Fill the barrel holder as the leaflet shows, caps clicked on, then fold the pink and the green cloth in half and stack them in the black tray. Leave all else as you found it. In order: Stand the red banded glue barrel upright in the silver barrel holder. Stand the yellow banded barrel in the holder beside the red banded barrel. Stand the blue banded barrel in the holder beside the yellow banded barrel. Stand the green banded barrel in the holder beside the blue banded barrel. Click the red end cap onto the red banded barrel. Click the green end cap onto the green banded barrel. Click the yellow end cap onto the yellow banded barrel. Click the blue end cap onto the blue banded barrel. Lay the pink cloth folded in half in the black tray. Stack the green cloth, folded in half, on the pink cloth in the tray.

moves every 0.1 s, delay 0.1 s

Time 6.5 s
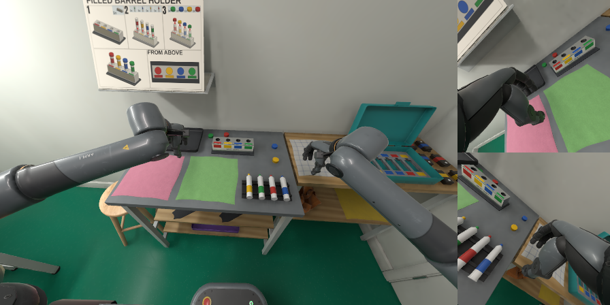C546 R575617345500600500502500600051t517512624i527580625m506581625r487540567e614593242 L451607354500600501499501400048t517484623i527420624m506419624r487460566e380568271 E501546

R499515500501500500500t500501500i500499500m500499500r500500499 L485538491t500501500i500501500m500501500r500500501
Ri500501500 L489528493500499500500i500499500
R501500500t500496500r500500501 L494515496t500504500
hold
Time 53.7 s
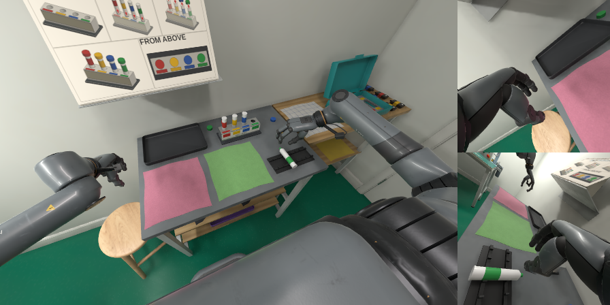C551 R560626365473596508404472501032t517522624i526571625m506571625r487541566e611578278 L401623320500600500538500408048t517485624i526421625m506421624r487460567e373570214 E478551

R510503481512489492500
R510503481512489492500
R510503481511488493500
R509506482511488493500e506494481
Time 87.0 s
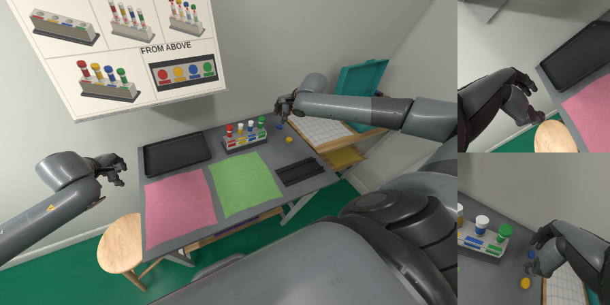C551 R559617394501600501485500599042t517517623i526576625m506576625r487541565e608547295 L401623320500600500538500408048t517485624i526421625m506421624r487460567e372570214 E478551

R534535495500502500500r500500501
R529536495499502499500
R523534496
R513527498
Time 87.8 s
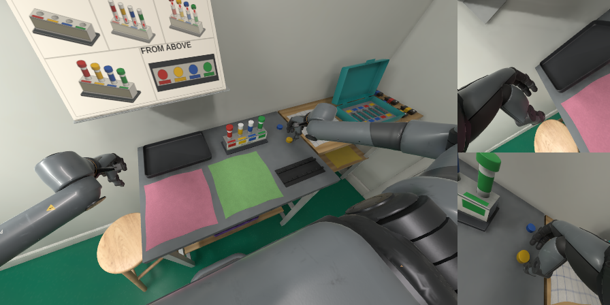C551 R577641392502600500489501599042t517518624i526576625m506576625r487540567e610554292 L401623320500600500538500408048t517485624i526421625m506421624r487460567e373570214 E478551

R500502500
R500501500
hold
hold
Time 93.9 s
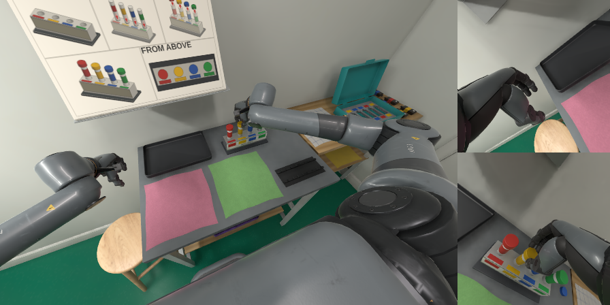C551 R512618388500600503464497593023t516527623i525567625m506565624r486543556e594568309 L401623321500600500538500408048t517485624i526421625m506421624r487460567e373570215 E478551

hold
hold
R500508499
R500512498
R500515498499501500500
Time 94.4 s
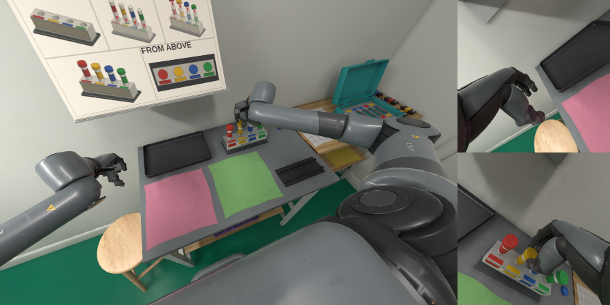C551 R512619388499600502464498593023t516527623i525567625m506565624r486543556e594567310 L401623321500600500538500408048t517485624i526421625m506421624r487460567e373570215 E478551

R501517499
hold
R502513500
R502504499
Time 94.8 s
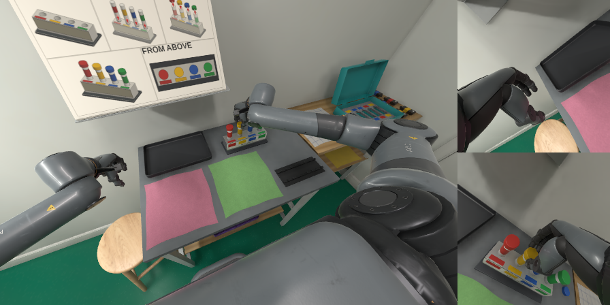C551 R511619389499600503465497593023t516527623i525566624m506565624r486543556e594568311 L401623321500600500538501408048t517485624i526421625m506421624r487460567e373570215 E478551

R502495499
R501492500
R500491500
hold
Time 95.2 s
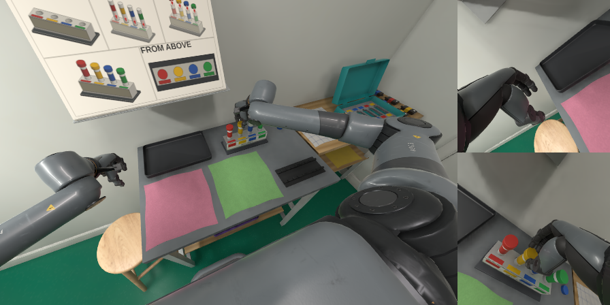C551 R512617387499600501465498594023t516526623i525566624m506565624r486543556e594567309 L401623320500600500538500408048t517485624i526421625m506421624r487460567e373570214 E478551

hold
hold
R500500500
hold
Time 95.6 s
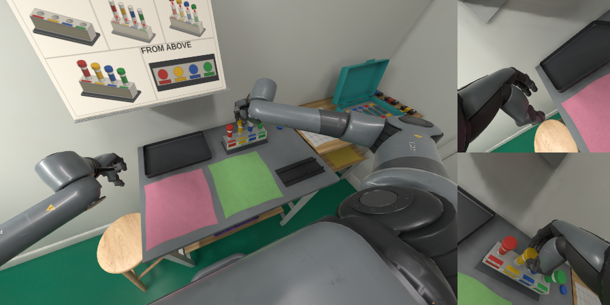C551 R512616387499600502465498594023t516526623i525566624m506565624r486543556e594566310 L401623320500600500538500408048t517485624i526421625m506421624r487460567e373570214 E478551

R500500500
R500504500
R500508499t503524492i499487496m500489495
R500508499t501508498i500496499m500496499
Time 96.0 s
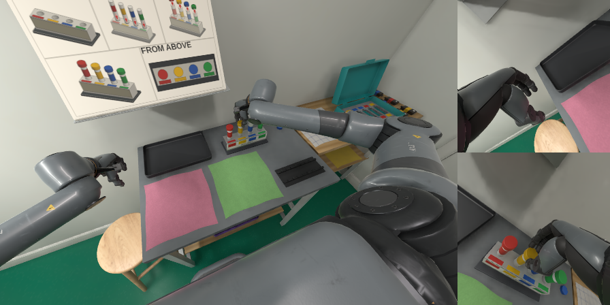C551 R512617387499600502465498594023t516526623i525566624m506565624r486543556e594567310 L401623320500600500538500408048t517485624i526421625m506421624r487460567e373570214 E478551

Rt500499500i500501500m500501500
Rt500499500i500501500
R501498500t500499500i500502500m500502500
R501487501t500498500i500502500m500502500
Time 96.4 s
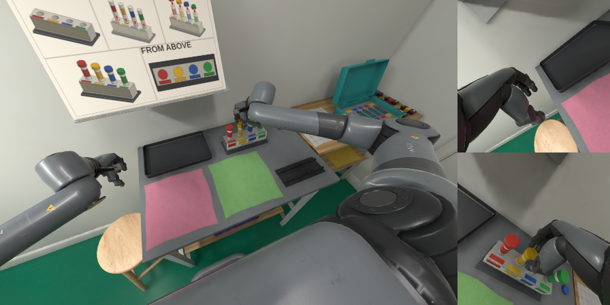C551 R511619387499600502465498594027t516524623i525568625m506567624r486543556e594568310 L401623320500600500538500408048t517485624i526421625m506421624r487460567e373570214 E478551

R503476502t500495500i501505500m500506500r500499502
R515472508500502500500t501493500i501508500m500509500r500499505
R529477515500504500500t501495500i501506500m500507500r500497506
R539488520500505500500i500503500r500498506
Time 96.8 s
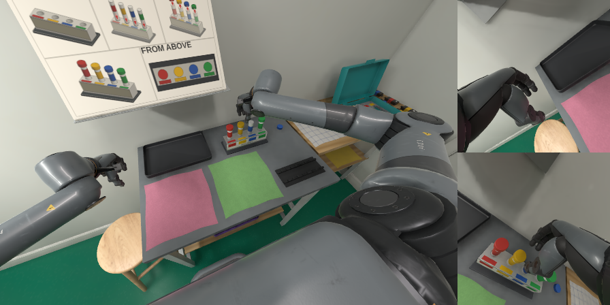C551 R516609390499600502467498594040t516519623i526575625m506574624r487542559e596563309 L401623320500600500538500408048t517485624i526421625m506421624r487460567e373570214 E478551

R544500522500505500500r500499505
R544509522499505499500r500500504
R543513522500506499500e505496495
R542517522500506500500e503499497
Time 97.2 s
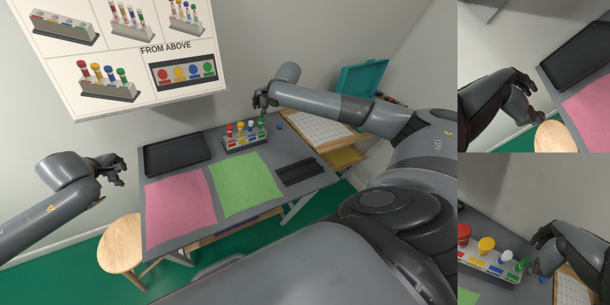C551 R534610399500600501474499597043t516517623i526576625m506576624r487540566e599559306 L401623320500600500538500408048t517485624i526421625m506421624r487460567e373570214 E478551

R541518521500505500500e502503497
R540521520500505499500e500504499
R539523520500505499500e498509500
R537526520500505500500e495512504
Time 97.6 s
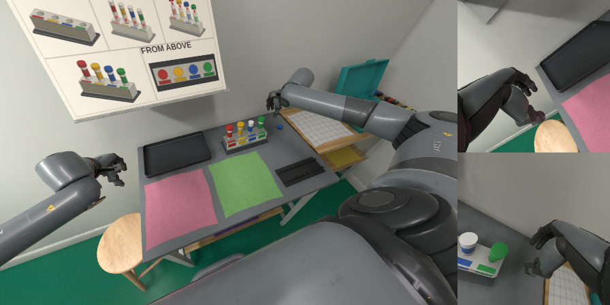C551 R553618408500600500482500598043t516517623i526576625m506576624r487540566e600559305 L401623320500600500538500408048t517485624i526421625m506421624r487460567e373570214 E478551

R534530518500505500500
R529531515501504499500
R524532511501503499500
R514526507
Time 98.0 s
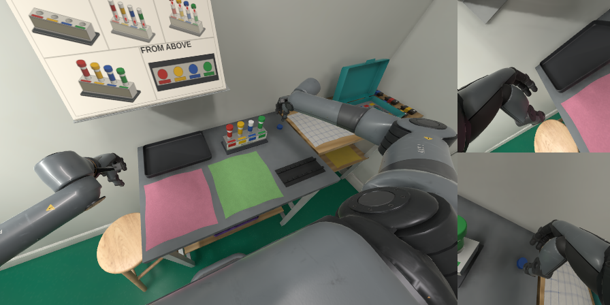C551 R567631416500600500488500599043t516517623i526576625m506576624r487540566e597565307 L401623320500600500538500408048t517485624i526421625m506421624r487460567e373570214 E478551

R505519503
R501512500
R500507499
R500503500
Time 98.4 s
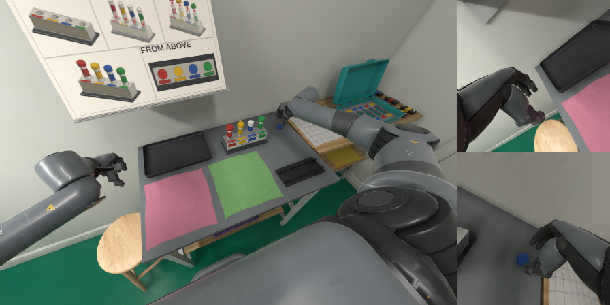C551 R569639417501600501489499599043t516517623i526576625m506576624r487540566e595570308 L401623320500600500538500408048t517485624i526421625m506421624r487460567e373570214 E478551

hold
hold
R499500500
hold
R500500500
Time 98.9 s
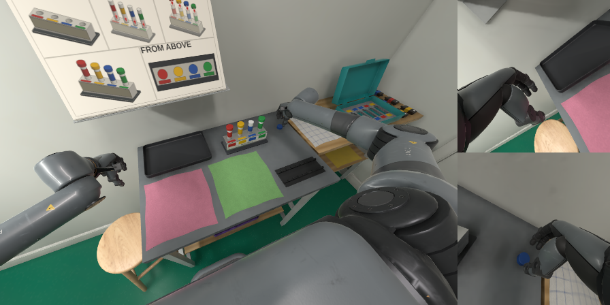C551 R569640417501600501489499599043t516517623i526576625m506576624r487540566e595571308 L401623320500600500538500408048t517485624i526421625m506421624r487460567e373570214 E478551

R500501500
R500509499500501501500
R500518499t500503500i500497500m500497500
R500520499t500505500i500495500m500495500
R500517500m500495500
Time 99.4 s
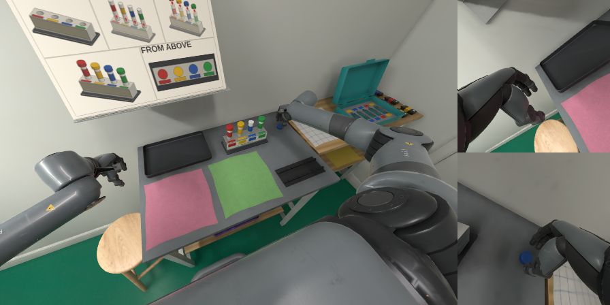C551 R569643417500600501490499600042t516518623i526576625m506576624r487540566e594573308 L401623320500600500538500408048t517485624i526421625m506421624r487460567e373570214 E478551

Rt500504500i500495500m500495500
Rt500503500i500495500m500495500
R500500499t500503500i500495500m500495500
Rt500503500i500495500m500495500
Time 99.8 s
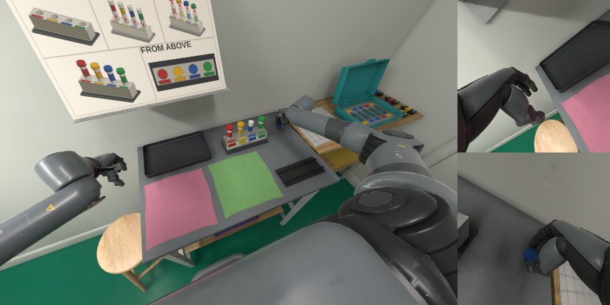C551 R569648417500600501490499600030t516523623i526569625m506569625r487540566e592575308 L401623320500600500538500408048t517485624i526421625m506421624r487460567e373570214 E478551

R500501500t500499500i500498500m500495500
Rt501506499i500497499m500498499
Rt502519495i499492497m500493496r500501498
Rt502524493i499490497m500492496r500500497
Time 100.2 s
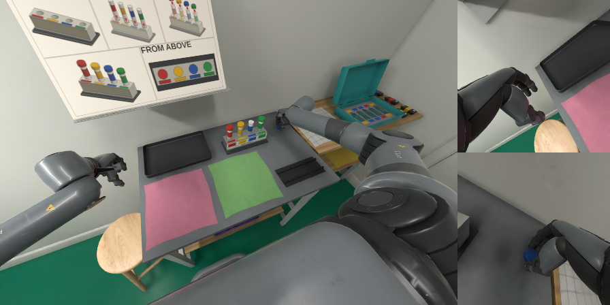C551 R569648417500600501490499600026t517523623i525566624m506565624r487540566e592575308 L401623320500600500538500408048t517485624i526421625m506421624r487460567e373570214 E478551

Rt502522494
Rt502522494i499489497m500490497r500500497
R500493500r500500497
R500482500r500500497
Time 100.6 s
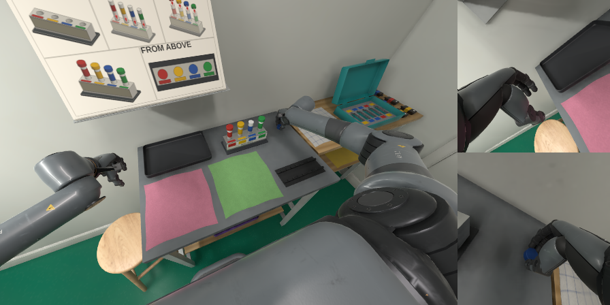C551 R569648417500600501490499600024t516525623i525566624m506565624r487540562e592575308 L401623320500600500538500408048t517485624i526421625m506421624r487460567e373570214 E478551

R495471498
R488464493501500499500m500490496r500500497
R481461488503499498500
R475460486504498498500t503523493m500489495r500501498e514478491
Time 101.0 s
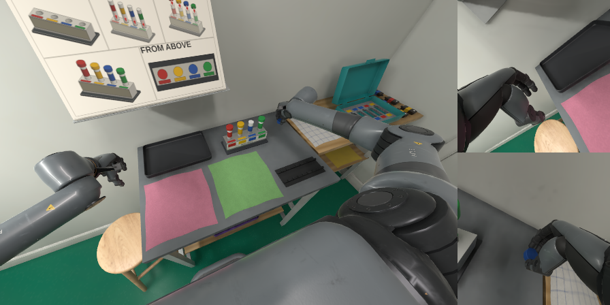C551 R566635415501600502490498599024t516525623i525566624m506565624r487540559e596570306 L401623320500600500538500408048t517485624i526421625m506421624r487460567e373570214 E478551

R471460484504498498500t503526492i499486496m500488495e511477494
R470460483504499498500t504529490i499485495m500486494r500501499
R468463482504498498500t504530489i499484495r500501499
R464467480504498498500r500501499
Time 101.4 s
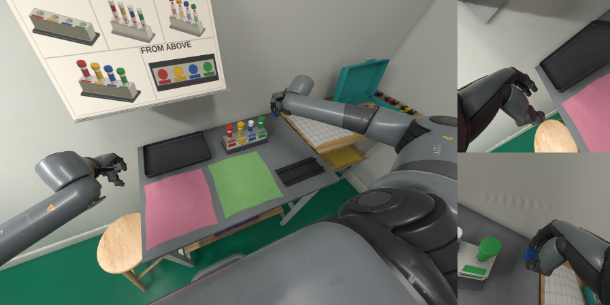C551 R553617408504599509488491599023t516526623i525566624m506565624r487541557e602561303 L401623320500600500538500408048t517485624i526421625m506421624r487460567e373570214 E478551

R460474478505498498500r500501499
R457483477506497497500
R456493476506497497500
R457500476505498497500
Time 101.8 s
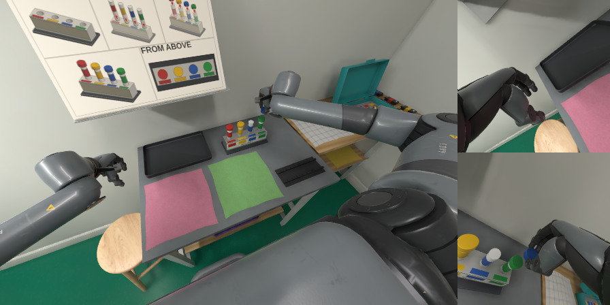C551 R536608398508598518483483597023t516526623i525566624m506565624r486542556e602559303 L401623320500600500538500408048t517485624i526421625m506421624r487460567e373570214 E478551

R466505481504498498500
R480509489503498499500
R492510495
R497507497
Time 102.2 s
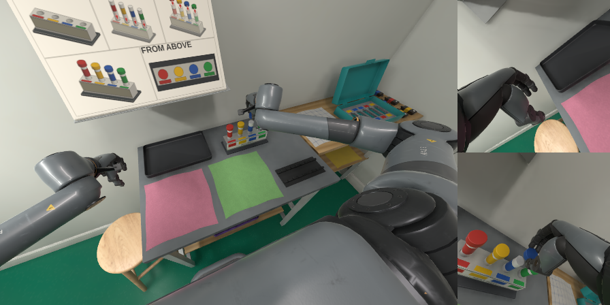C551 R524610392510597524480478596023t516526623i525566624m506565624r486542556e599566305 L401623320500600500538500408048t517485624i526421625m506421624r487460567e373570214 E478551

R499504499
R499503499
hold
hold
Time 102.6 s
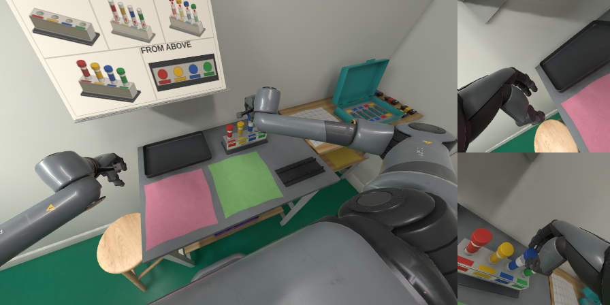C551 R523612391510597524480479596023t516526623i525566624m506565624r486542556e598567305 L401623320500600500538500408048t517485624i526421625m506421624r487460567e373570214 E478551

R500500500
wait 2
R500505498501500500500
R501510497e501502498
R501512497501500500500e500502499
R501508500
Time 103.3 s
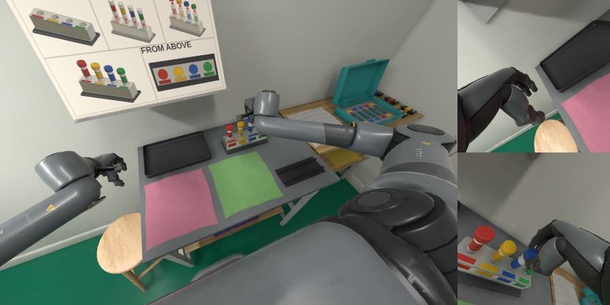C551 R523614390510596524480478596023t516526623i525566624m506565624r486542556e599568305 L401623320500600500538500408048t517485624i526421625m506421624r487460567e373570214 E478551

R502505504
R503502507499500500500
R503502507493500503500
R502502505488500506500
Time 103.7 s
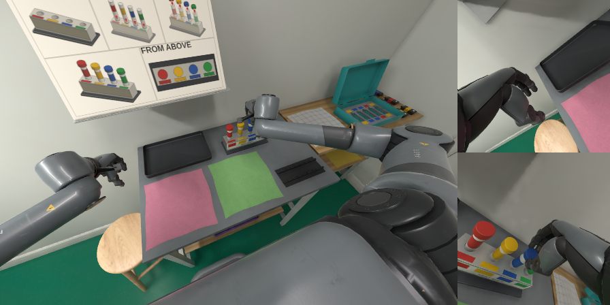C551 R524617392510596525481478596023t516526623i525566624m506565624r486542556e598569305 L401623320500600500538500408048t517485624i526421625m506421624r487460567e373570214 E478551

R502503503485500507500
R501504501486500507500
R500502500491500504500
hold
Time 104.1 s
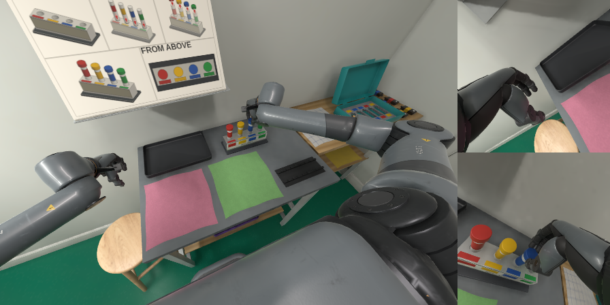C551 R524618393501600505482495598023t516526623i525566624m506565624r486542556e597566307 L401623320500600500538500408048t517485624i526421625m506421624r487460567e373570214 E478551

hold
R501507499
R501512499
R501514499
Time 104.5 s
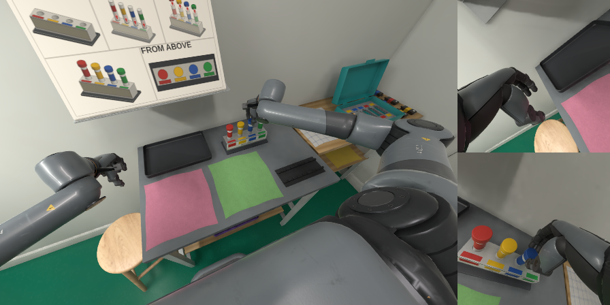C551 R524619393500600502482498598023t516526623i525566624m506565624r486542556e597566307 L401623320500600500538500408048t517485624i526421625m506421624r487460567e373570214 E478551

R501516499
hold
R502512500
R502502500
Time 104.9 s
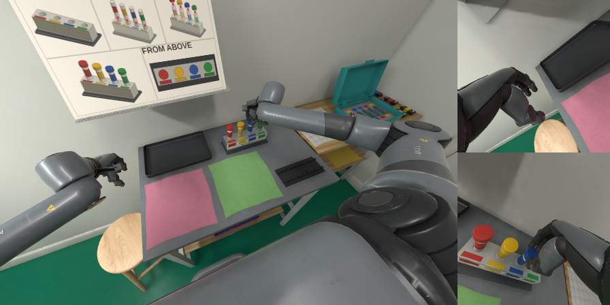C551 R524619393499600504481496598023t516526623i525566624m506565624r486542556e597567308 L401623321500600500538501408048t517485624i526421625m506421624r487460567e373570215 E478551

R502492500
R501489500
R500490500
R500494499
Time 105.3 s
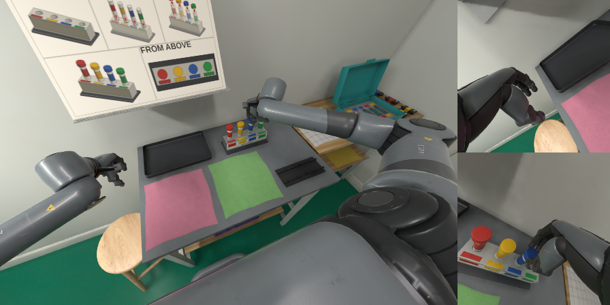C551 R524617392500600502482498598023t516526623i525566624m506565624r486542556e597565306 L401623320500600500538500408048t517485624i526421625m506421624r487460567e373570214 E478551

hold
hold
hold
hold
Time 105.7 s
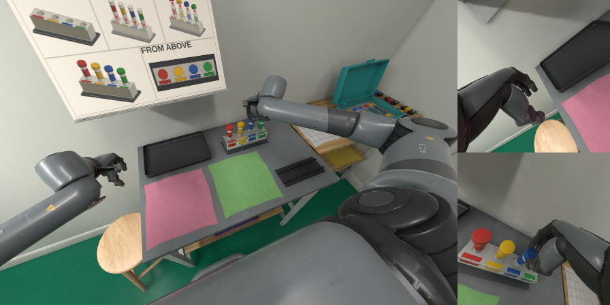C551 R524615392500600502482498598023t516526623i525566624m506565624r486542556e597565307 L401623320500600500538500408048t517485624i526421625m506421624r487460567e373570214 E478551

hold
R500505500
R500510500t503523493i499488497m500489496
R500508500t501508498i500496499m500496499
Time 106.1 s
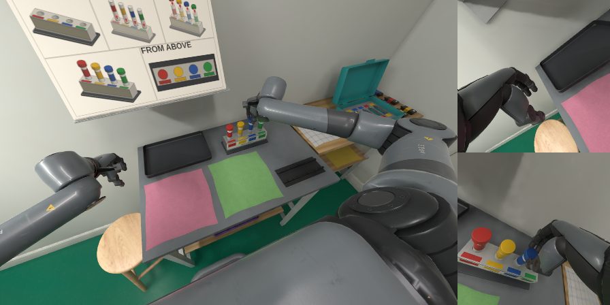C551 R524617392500600502482498598023t516526623i525566624m506565624r486542556e597565307 L401623320500600500538500408048t517485624i526421625m506421624r487460567e373570214 E478551

R500503500t500499500i500501500m500501500
Rt500499500i500501500
R500497499t500499500i500502500m500502500
R500488499t500499500i500502500m500502500
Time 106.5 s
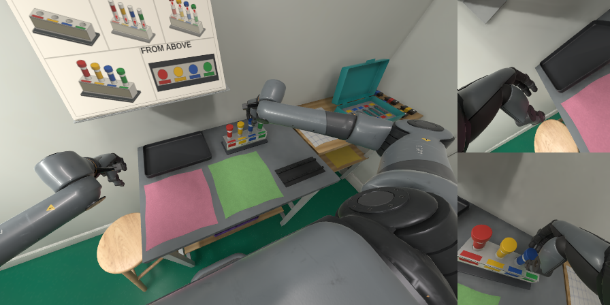C551 R524618392500600502482498598028t516524623i525568625m506567625r486542556e597566307 L401623320500600500538500408048t517485624i526421625m506421624r487460567e373570214 E478551

R500479500t500495500i501506500m500506500r500499502
R500476501t500493500i501507500m500508500r500499505e501487502
R500479500t501495500r500499505
R500487499r500499506
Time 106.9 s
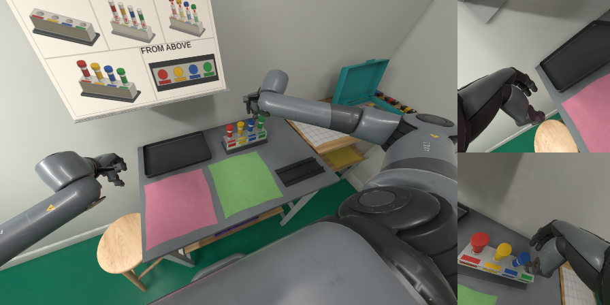C551 R524610392500600502482498598039t516519623i526574625m506574625r487541560e598563307 L401623320500600500538500408048t517485624i526421625m506421624r487460567e373570214 E478551

Rr500499505
Rr500499504
Rr500500503
B499500500
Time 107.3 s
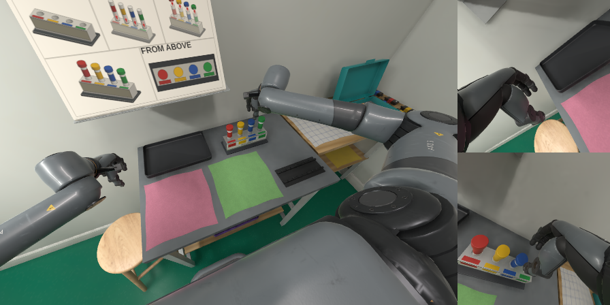C551 R524608392500600502482498598042t517517623i526576625m506576625r487540566e598561307 L401623320500600500538500408048t517485624i526421625m506421624r487460567e373570214 E478551

B490500500
R500500500 B476500500
B463500500
B461500500
